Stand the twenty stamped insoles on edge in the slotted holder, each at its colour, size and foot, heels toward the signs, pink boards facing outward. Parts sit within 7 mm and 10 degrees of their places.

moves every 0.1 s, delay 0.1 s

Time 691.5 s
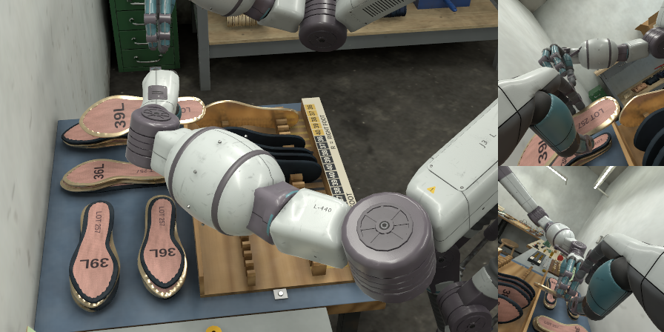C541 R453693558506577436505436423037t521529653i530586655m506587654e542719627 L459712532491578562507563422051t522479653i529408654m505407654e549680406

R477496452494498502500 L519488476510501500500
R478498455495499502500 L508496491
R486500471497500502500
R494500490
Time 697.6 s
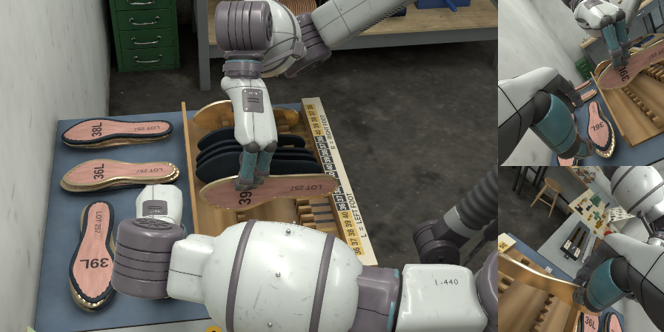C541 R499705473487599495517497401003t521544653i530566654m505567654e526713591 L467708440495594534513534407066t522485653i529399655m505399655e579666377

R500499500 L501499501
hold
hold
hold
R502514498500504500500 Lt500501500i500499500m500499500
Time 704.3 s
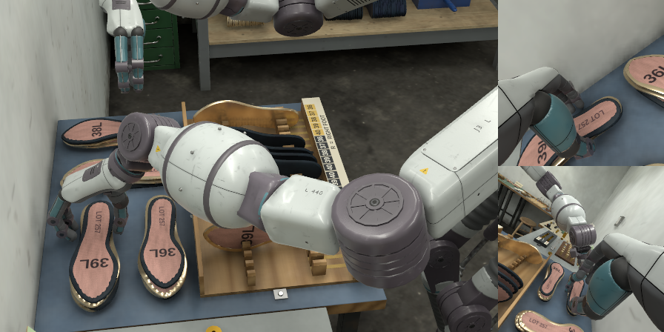C541 R443698533506591458512458410036t521530653i530586654m505586654e526704620 L427743481496600499600504507062t522484653i529402655m505402655e543670408

Lt500496500i500505500m500505500
Lt500496500i500505500m500505500
Lt499500500i500501500m500501500
Lt500491499i500504499m500502499
Lt501483497i500509498m500504498
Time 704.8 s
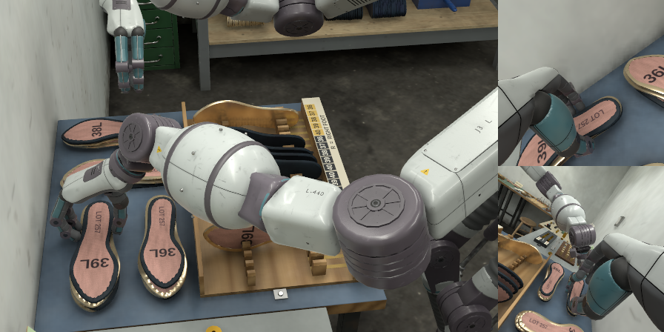C541 R443698533506591458512458410036t521530653i530586654m505586654e526704620 L427742481496600499600504507054t522482654i529407655m505407655e543670408

Lt502477496i500513498m501507498
L500498500t501479496
L500488500t501478496i500515497m500509498
L499475500e499486496
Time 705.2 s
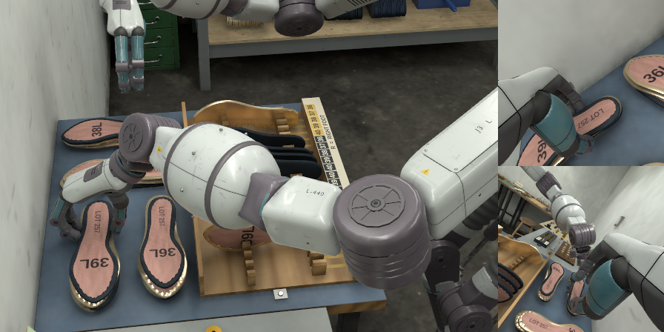C541 R443698533506591458512458410036t521530653i530586654m505586654e526704620 L427742481496600499600504507051t522479653i530407655m506407654e543670408

L499461500e499479494
L501455500500502500500e499477493
L507457501501508500500e505480487
L512466500502514500500e511484481
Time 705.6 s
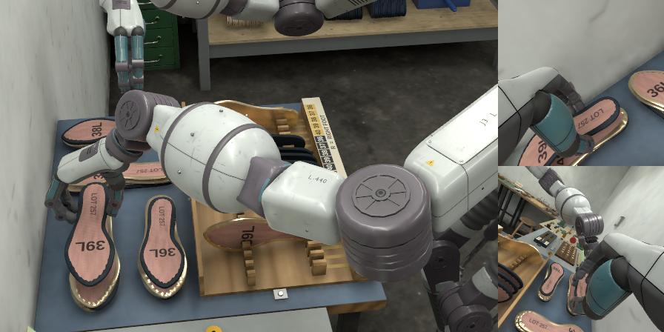C541 R443698533506591458512458410036t521530653i530586654m505586654e526704620 L427728481495600499600505506051t522479653i530408654m505407654e543663406

L514477499503517501500e514489479
L515486499503518501500e515492480
L515490500503519501500
L515492500503520500500
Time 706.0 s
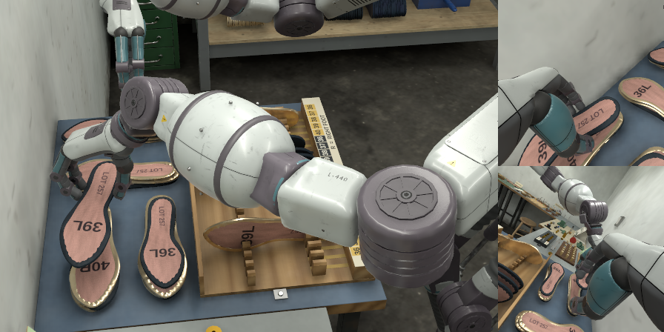C541 R443698533506591458512458410036t521530653i530586654m505586654e526704620 L433718481494600503599506484051t522479653i530408654m505407654e548658398

L516494500503520500500
L516494500504519501500
L516494499504519501500
L516495500504519501500
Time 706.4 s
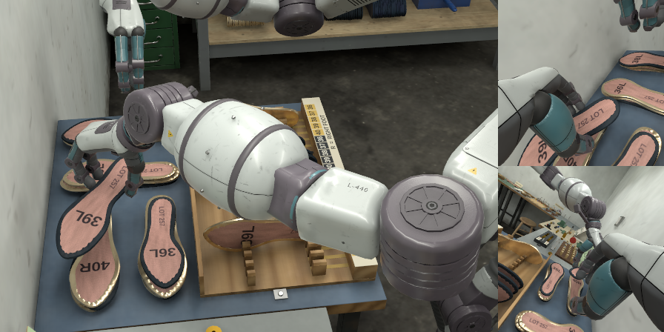C541 R443698533506591458512458410036t521530653i530586654m505586654e526704620 L439714482494599508590509458051t522479653i530408654m505407654e554657392

L516494500505519502500e512502490
L517495500506518503500e513505490
L517495499507518503500e514509490
R500500501499500500500 L518497499508518504500e514514492
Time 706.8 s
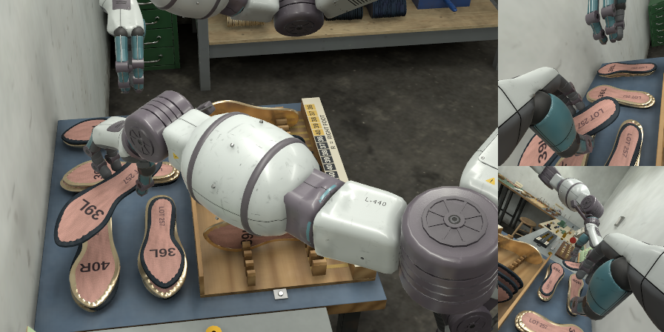C541 R443698533506591458512458410036t521530653i530586654m505586654e526704620 L446711482493599515576515436051t522479653i530408654m505407654e559657388

R499496507493500500500 L518496499509517505500
R499491510487501500500 L518496499509516505500
R501492494485501500500 L519498500510515505500
R503492472486501500500 L519498499511515506500
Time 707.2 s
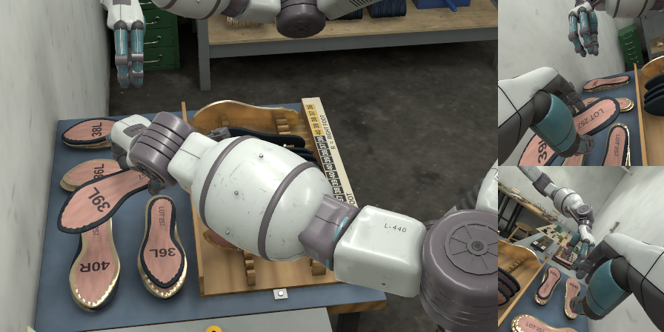C541 R443696535506586450512450414036t521530653i530586654m505586654e528706620 L453709483491596528557528423051t522479653i530408654m505407654e565664385

R504494455489501500500 L519499498513514506500
R505496449492501500500 L519500497514513506500
R506496449493500500500 L518501498514512507500
R506496451494500500500 L518501499514512507500e515527501
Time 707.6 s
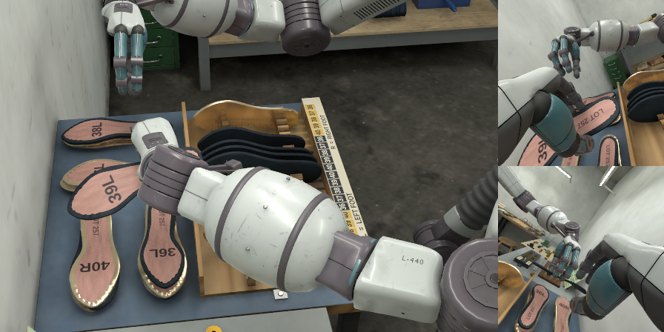C541 R445693519506577437510436423036t521530653i530586654m505586654e530713611 L461708483489589545537546419051t522479653i530408654m505407654e572674383

R505497451494501500500 L518501500514511507500e513526503
R505497454494501500500 L518501499514511507500e511526505
R503497470 L518501499514512507500
R501500489 L516501499513511507500
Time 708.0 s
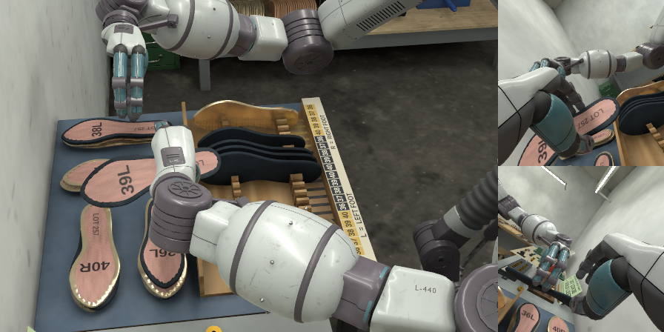C541 R448691499506571430510430429036t521530653i530586654m505586654e530716598 L468707484488577563518564425051t522479653i530408654m505407654e578685384

L510500500509507504500
hold
hold
L500501500
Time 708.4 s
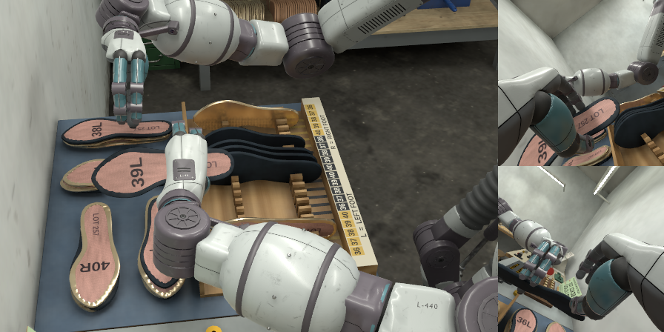C541 R448691496506571430509429430036t521530653i530586654m505586654e530717597 L473707484490568573506574433051t522479653i530408654m505407654e580692387

R500502498t500502500i500499500m500499500
R500511491499500499500t500505500i500495500m500496500
R500520484499500497500e503504495
R500523481t500504500i500495500m500496500e501501501
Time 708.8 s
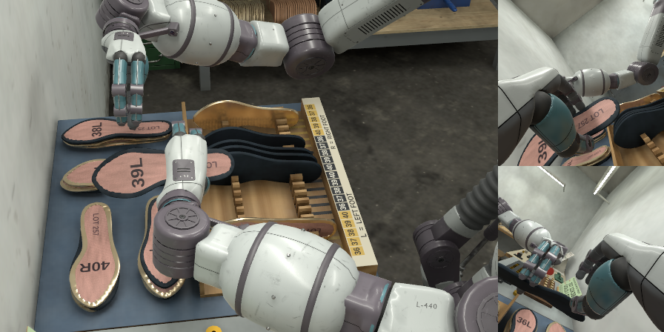C541 R448692495506570429509429430033t521532653i530584655m505585654e530717596 L473707484490568573506573432051t522479653i530408654m505407654e580692387

R500518484500501498500t500504500i500495500m500496500e501500501
R501514487i500495500m500496500e502503497
R502511490t500504500i500495500m500496500
R501506494t500504500i500495500m500496500
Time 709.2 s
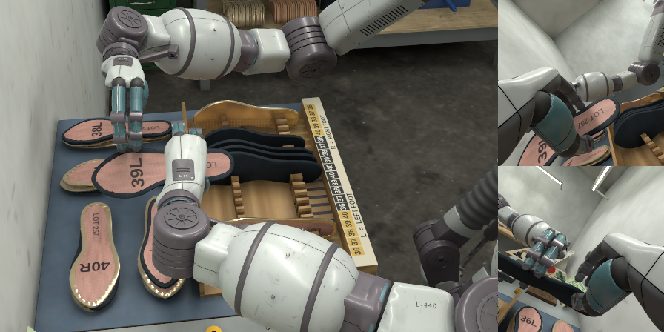C541 R448700488508570429506428430022t522537653i530578655m505579654e531718595 L473707484490568573506573432051t522479653i530408654m505407654e580692387

Rt500504500i500495500m500495500
Rt500504500i500495500m500495500
Rt500504500i500495500m500495500
Rt500504500i500495500m500495500
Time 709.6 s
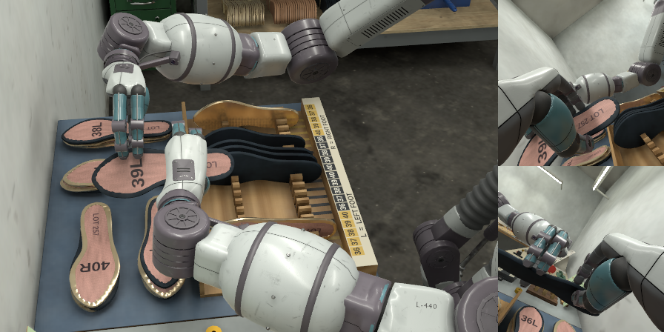C541 R449702486508570429506428430011t522541653i530571655m505574654e531719594 L473707484490568573506573432051t522479653i530408654m505407654e580692387

Rt500505500i500494500m500495500
Rt500499500i500499500m500495500
Rt500502499i500498499m501500500
Rt500509498i500494498m501499499
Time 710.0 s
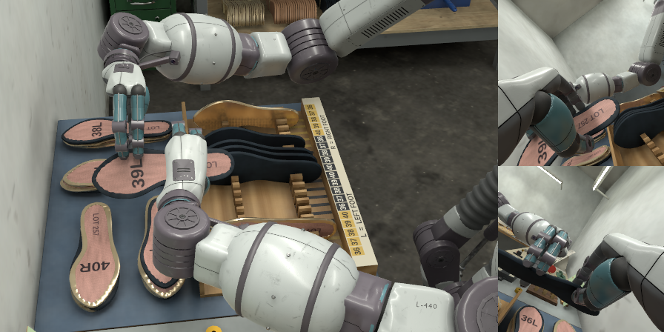C541 R449702486508570429506428430005t522543654i530568656m505568655e531719594 L473707484490568573506573432051t522479653i530408654m505408654e580692387

Rt501516495i499490496m500498498
Rt501519494i499487495m500495497
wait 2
Lt500489499i500507499m500504499
L500500500500500501500t499500500i500501500m500501500
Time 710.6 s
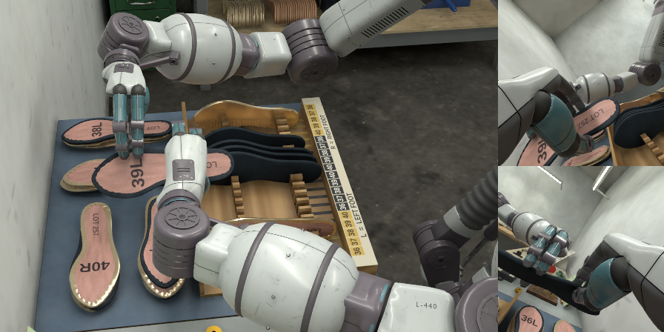C541 R449702486508570429506428430003t521545653i530567655m506568654e531719594 L473707484490568573506573432051t522479653i530408654m505408654e580692387

Lt500501500i500499500m500499500
L500498498
L501489488t500499500i500499500m500499500
L502480476499499500500t500500499i500499500m500498500e507485488
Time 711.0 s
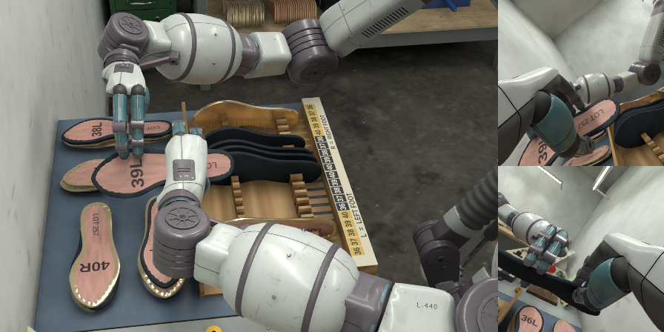C541 R449702486508570429506428430003t521545653i530567655m506568654e531719594 L473706483490568573506574432055t522482653i530406654m505406654e580692387

L500478465495499499500t500504500i500495500m500494500e506476484
R503499500501500501500 L497484459491500498500t500505500i500493500m500493500e503472484
R516501503507500502500 L493497460487500497500e498474488
R529501507513500503500 L490506463484499497500t500501500e494476493
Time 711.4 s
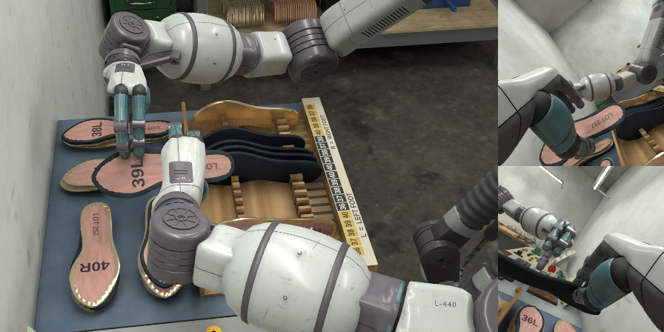C541 R450702486507571430507430429003t521545653i530567655m506569654e531719594 L473699468490574567508567427064t522485653i530401654m505400655e582684381

R537499509517500505500 L489512466481499497500e492478496
R539499510517500505500 L489512467481499498500e490478497
R540502509517500504500 L489514467481499497500
R539502508517500504500 L488512468483499497500
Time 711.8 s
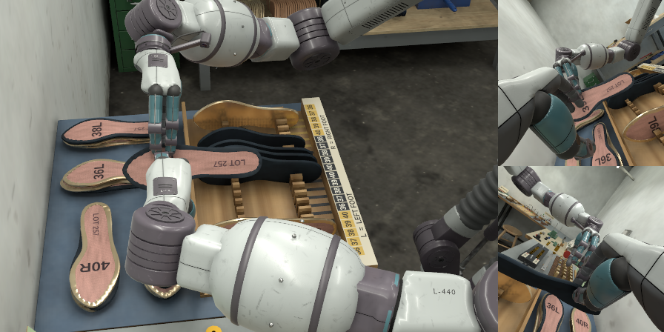C541 R464703491500586448511448415003t521545653i530567655m506569654e533718606 L469705453493588546511547412066t522486653i530399654m505399654e580675379

R538501508518499504500 L492507479489500498500
R538501508518499504500t503517494 L497503492495500500500
R538501508517500504500
R539501508517500504500
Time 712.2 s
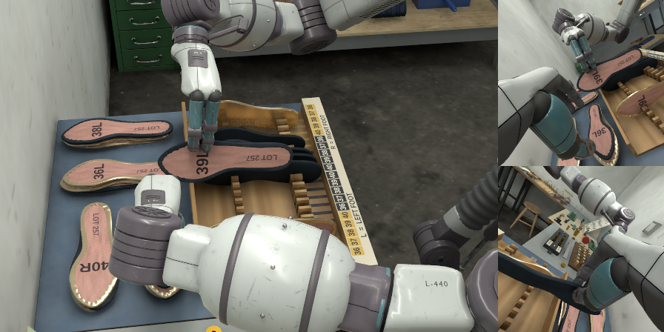C541 R479704496493596471513472405003t521545653i530567655m506569654e532714616 L466708445495594534513535407066t522486653i530399654m505399654e577671379

R539502508517500504500
R535501507516500504500
R522501505511500502500
R508500502
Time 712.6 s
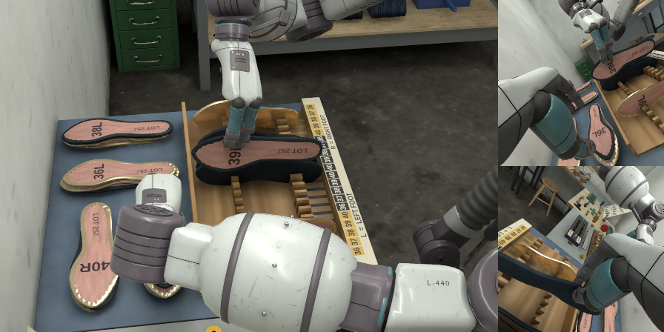C541 R494705501486599493514495401003t521545653i530567655m506569654e530709620 L467708445495594534513534407066t522486653i530399654m505399654e577670379

hold
hold
hold
hold
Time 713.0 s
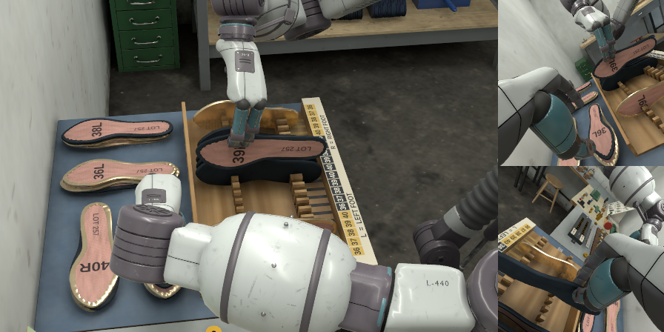C541 R495705501486599495514497401003t521545653i530567655m506569654e529708620 L466708446495594534513534407066t522486653i530399654m505399654e577671379

L501499500
hold
hold
hold
R500514499500502499500 Lt500502500i500497500m500497500
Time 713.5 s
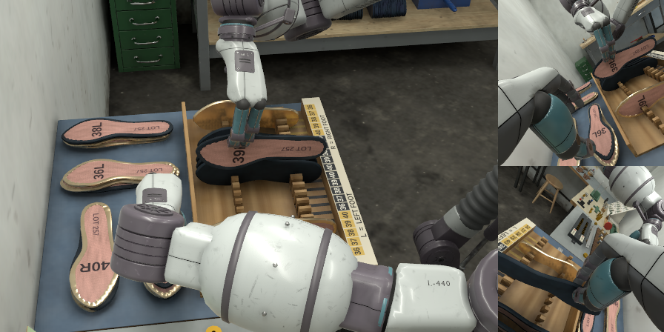C541 R495705501486599495514497401003t521545653i530567655m506569654e529708620 L467707446495594534513534407066t522486653i530399654m505399654e577670379

R500527498500504499500
R500534499500503499500
R500530500
R500526500
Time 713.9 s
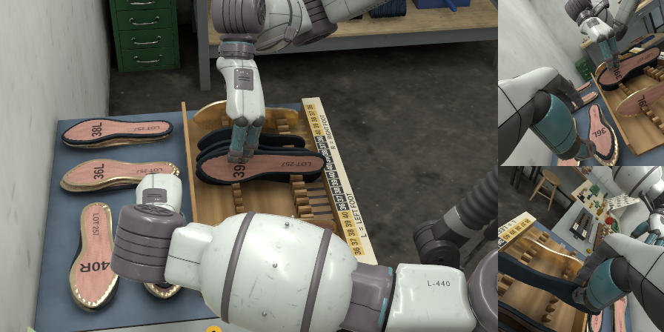C541 R495715501488599496510497401003t521545653i530567655m506569654e532712621 L467707446495594534513534407070t522487653i530397654m505396654e577670379

R501520499
R500514499
R500512500500499500500
R500512501
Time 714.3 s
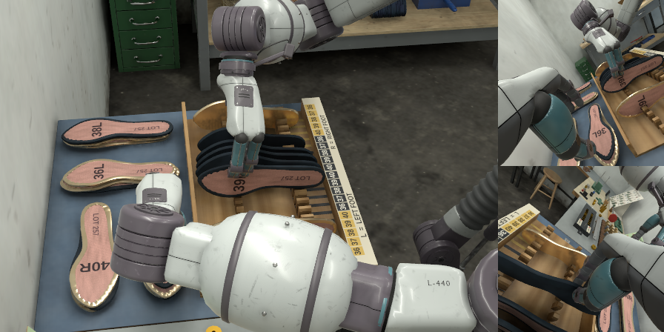C541 R495723500487599496510497401003t521545653i530567655m506569654e536716622 L467707446495594534513534407071t522487653i530397654m505396654e577670379

R500513500500499500500
R500514500
R500512500
R500508500
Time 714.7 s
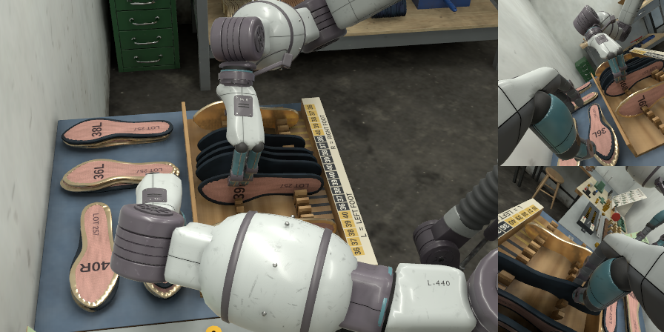C541 R495729501488599496512497401003t521545653i530567655m506569654e538717623 L467707446495594534513534407071t522487653i530397654m505396654e577670379

hold
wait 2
Rt502509498i500494498m500498499
Rt500499500i500499500m500499500 L499501504
Ri500501500m500501500 L494504521498500500500
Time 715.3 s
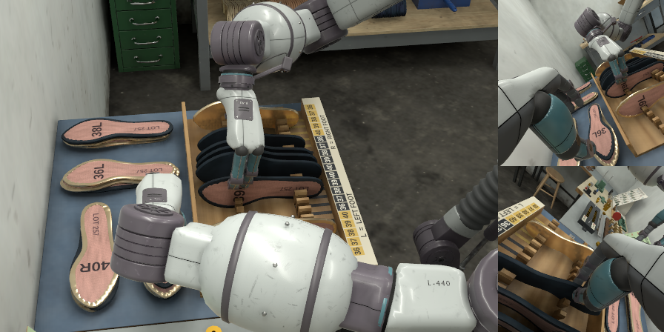C541 R495730501488599496512497401004t522544653i530567655m506569654e539718623 L467707446495594534513534407071t522487653i530397654m505396654e577670379

L489507540495501499500e479501514
Rt500500499i500501500m500502500 L486509552494501499500e472500519
Ri500501500 L485509553494501500500e472501520
Rt500495500i500505500m500505500 L486510552494500500500e472502522
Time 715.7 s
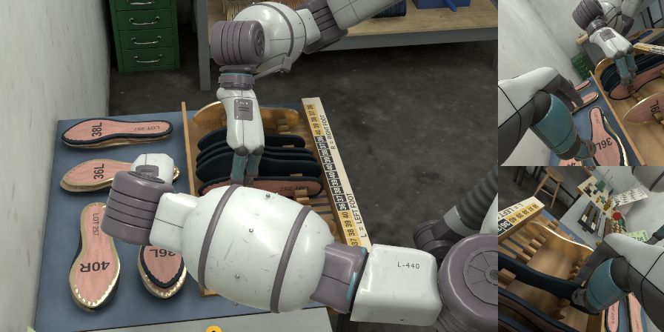C541 R495730501488599496512497401007t521542653i530569655m506570654e539718623 L462711462497596528512528405071t522487653i530397654m505396654e570671384

R501497500t500491500i500512499m500508500 L487510551495500500500e472502524
R500484500t500490500i500513499m500511500 L486508552495500501500e471501526
R500471501t500490500i500512499m500511500 L487510552495501501500e471501528
R498460503499500500500t500494500i500507500 L486510552494501501500e470500530
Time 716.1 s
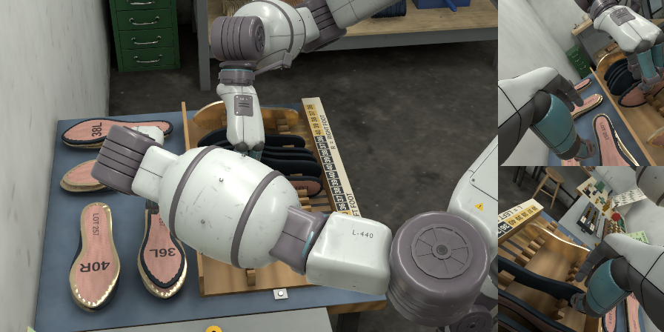C541 R495726501487599496512497401027t521533653i530581654m506580654e538717623 L456715482497598520512520403071t522487653i530397654m505396654e557672393

R494456509498500499500t500498500 L486509551494500500500e471498532
R488466523496499498500 L487510552495500500500e471499535
R481476537494499497500 L487509552495501501500e472498537
R476487546493499496500 L487511552494501501500e472498539
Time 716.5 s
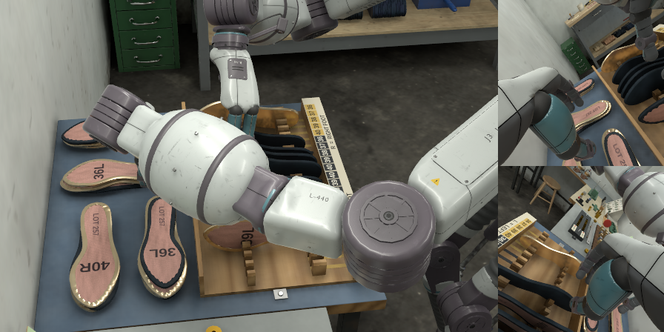C541 R491710506489599492513493401036t521530653i530586654m506586654e533711625 L449719503498599513511513401071t522487653i530397654m505396654e544671407

R474491548493499496500 L487511551494500500500e474498540
R474492548492499497500 L489518542496500500500e479502536
R474491547492499497500 L491526531497500501500
R475492546493499497500 L496533516
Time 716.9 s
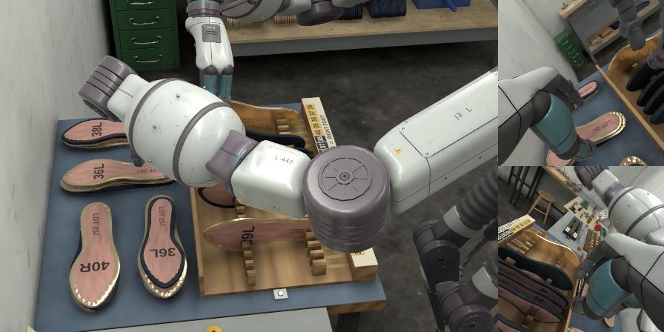C541 R480706526494598480513481403036t521530653i530586654m506586654e538708637 L444725522499600505510505401071t522487653i530397654m505396654e533671423

R475491546493500497500 L499532506
R475491547493500497500 L501523499500500500500
R475491547493499497500 L500509499
R475492547493499497500
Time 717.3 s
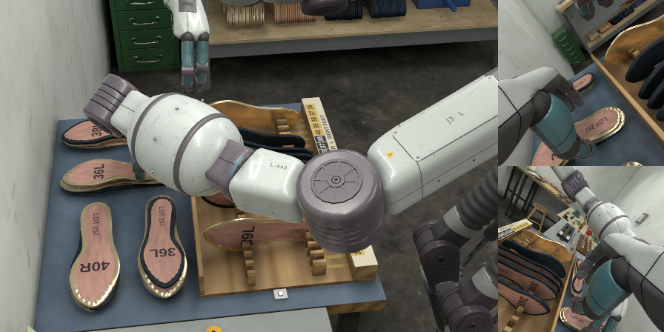C541 R470702544499595470513470405036t521530653i530586654m506586654e542706646 L443736525499600504510504401071t522487653i530397654m505396654e532677428

R475493547493499496500
R474492547493499496500
R476492544494499497500
R485495528497500498500
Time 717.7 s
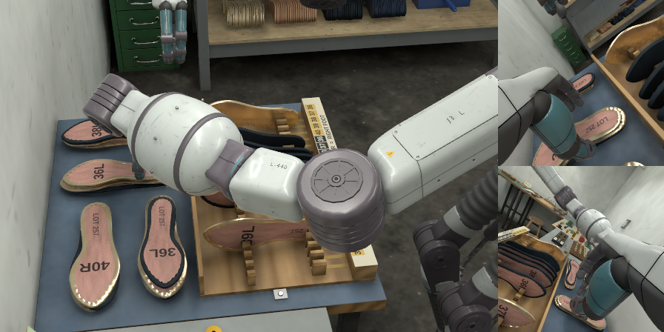C541 R459698563505591459513459410036t521530653i530586654m506586654e543704649 L443736525498600504510504401071t522487653i530397654m505396654e532677429

R494498510
hold
hold
hold
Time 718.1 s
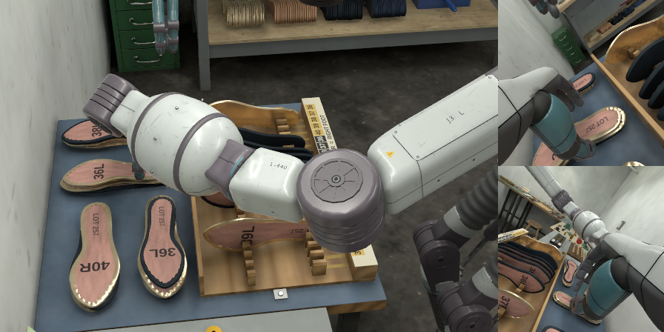C541 R456698568506590458512457410036t521530653i530586654m506586654e542702650 L443736525498600504511504401071t522487653i530397654m505396654e532677429

hold
L500511501t500496500i500504500m501504500
L499520501t500494500i500505500m501505500
L500522501i500505500m500505500e501508504
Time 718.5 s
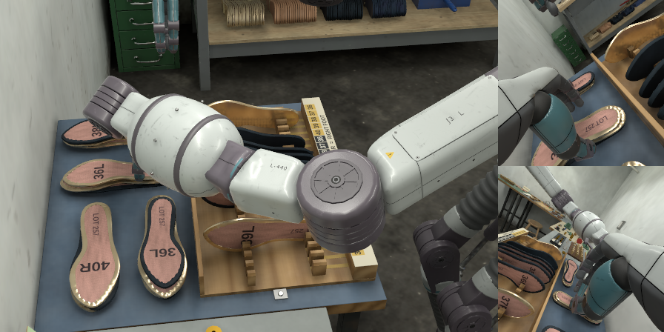C541 R456698568506591458512458410036t521530653i530586654m506586654e542702650 L443739525498600504511504401067t522486653i530399654m506398654e532677429

L499514501500501501500t500496500i500505500m500505500e500503502
L500507500t500496500i500505500m500505500
Li500505500m500505500
Lt500496500i500505500m500505500
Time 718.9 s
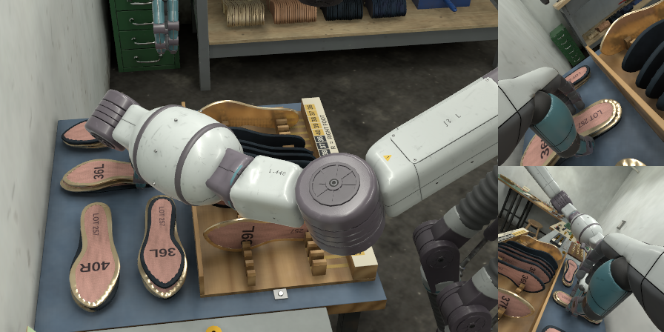C541 R456698568506591458512458410036t521530653i530586654m506586654e541702650 L443744525498600504510504401055t522480653i530405654m506405654e532680430

Lt500496500i500505500m500505500
Lt500501500i500504500m500505500
Lt500497500i500501500m500501500
Lt500488498i500506499m500502499
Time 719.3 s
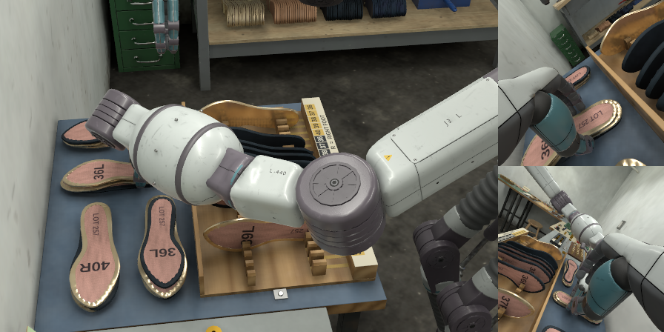C541 R456698568506591458512458410036t521530653i530586654m506586654e541702650 L443744525498600504510504401050t522480653i530409655m506409655e532680430

Lt501479496i500510498m500504498
Lt501478496i500512498m500506498
L500499500t501478496i500514497m500509498
L501491499502500500500
L502482497505500500500
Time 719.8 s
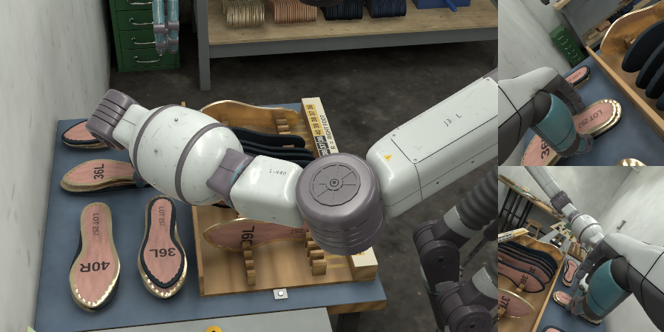C541 R456698568506591458512458410036t521530653i530586654m506586654e541702650 L443744525498600504510504401047t522476653i530409654m506409654e532680430

L505475492510499501500
R499499497499500500500 L508473487514500501500
R491496481493500500500 L509473484517500501500
R483494464488500500500 L509473484518500501500e523514474
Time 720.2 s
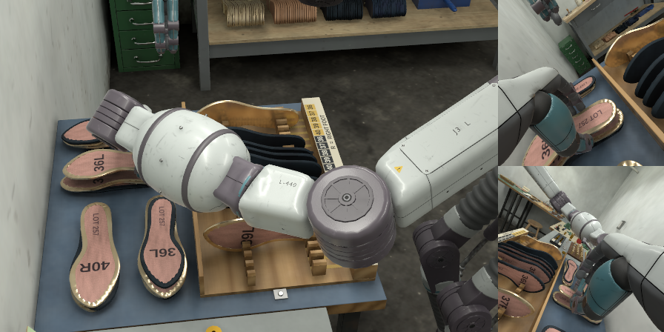C541 R456698568506590458512457410036t521530653i530586654m506586654e541702650 L445735523496599516510517402047t522477653i530410654m506409654e537681423

R482494452487501500500 L512475484518500501500e525515474
R484494450489501500500 L514474482518500502500e527516475
R489495449490501500500 L521475479518500501500e531520474
R492495448491501500500 L526475476518500501500e535521473
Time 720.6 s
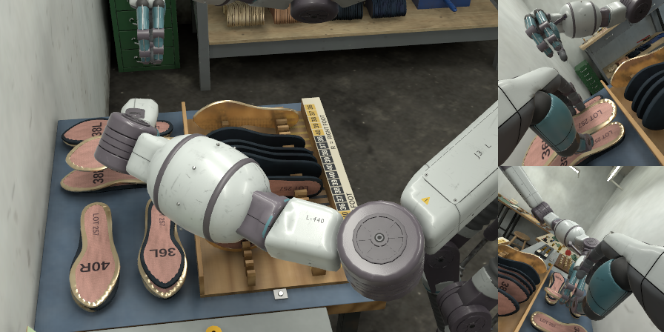C541 R450695549507582443511443419036t521530653i530586654m506586654e536707637 L449723517493591540509540409047t522477653i530410654m506409654e547687413

R494496447492501500500 L530478475518500501500e538522473
R494495447493501501500 L531478474518500501500e540521475
R494497448493501500500 L532479473518501501500e540521477
R495498451493501500500 L530480475517501501500e538519481
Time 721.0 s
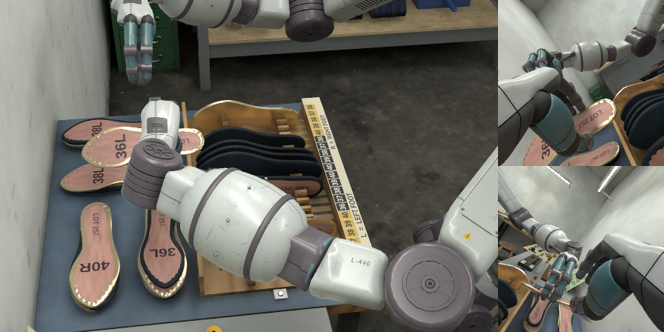C541 R448692527507575434510434426036t521530653i530586654m506586654e532711622 L461713508490579561508562422047t522477653i530410654m506409654e563695402

R497499469 L519488484511500500500
R499498489 L508495494
hold
hold
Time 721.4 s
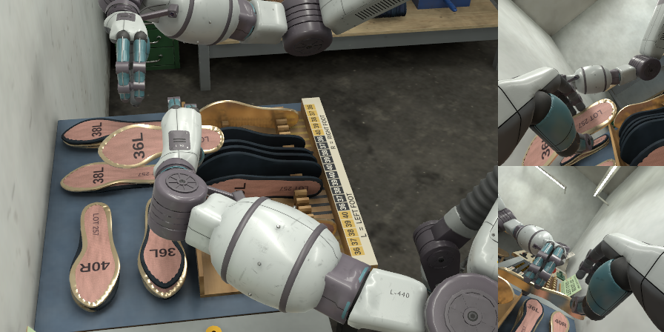C541 R447691513507571430510430430036t521530653i530586654m506586654e530713613 L470707501489568572507573432047t522477653i530410654m506409654e573700397

hold
hold
R500500498 L500500498
R500500498
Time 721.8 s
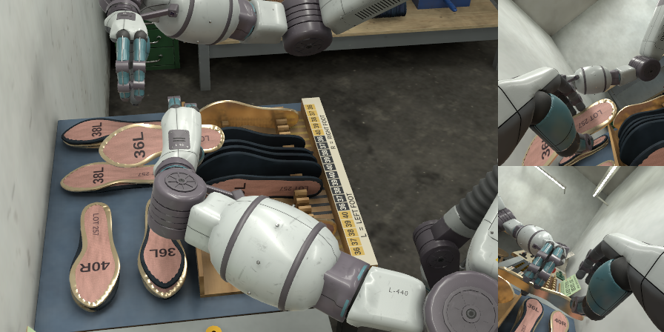C541 R447691514506571430510429430036t521530653i530586654m506586654e530713614 L470707502490568573507573432047t522477653i530410654m506409654e573700397

hold
hold
hold
hold
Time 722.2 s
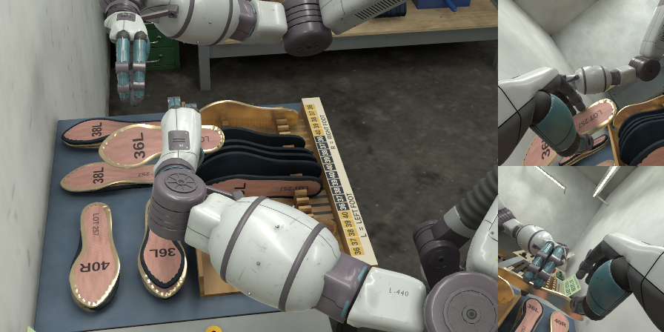C541 R447691513506571430510429430036t521530653i530586654m506586654e530713613 L470707502490568573507573432047t522477653i530410654m506409654e573700397

R500511493500500499500t500503500i500498500m500497500
R500521485500501497500t500505500i500496500m500496500
R500525482m500496500
R500518485500500498500t500504500i500496500m500496500
R500513488t500503500i500496500m500496500
